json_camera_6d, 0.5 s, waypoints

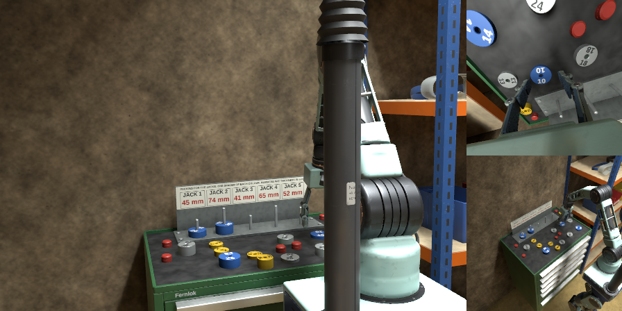R 262 201 1349, -1 94 33, -99 4 -15, 70. Base. Camera 440, -3 -99 -13
{"arm": {"position": [0.262, 0.201, 1.349], "rotation": [0.158, 0.327, -0.932, -0.987, 0.044, -0.152], "gripper": 0.070}, "base": [0.000, 0.000, 0.000]}

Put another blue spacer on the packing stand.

{"arm": {"position": [0.269, 0.208, 1.353], "rotation": [0.151, 0.329, -0.932, -0.988, 0.046, -0.144], "gripper": 0.070}, "base": [0.000, 0.000, 0.000]}
